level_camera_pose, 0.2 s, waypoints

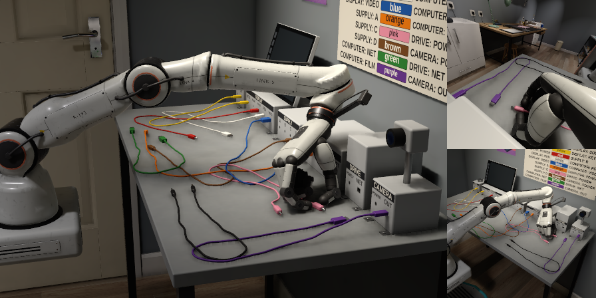R 189 529 1217, 21 91 -35, -88 2 -48, 8, tips 25 46 155, 25 88 156, 9 62 106, -14 57 93, -30 55 85. Base. Camera 1327, 0 31 95, 100 1 0
R547632554521591465412502452008t500500500i500500500m500500500r500500500l500500500 B500500500

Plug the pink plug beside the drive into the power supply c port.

R547633554521591465412502452004t500503498i501496498m500499496r500500497l501500497
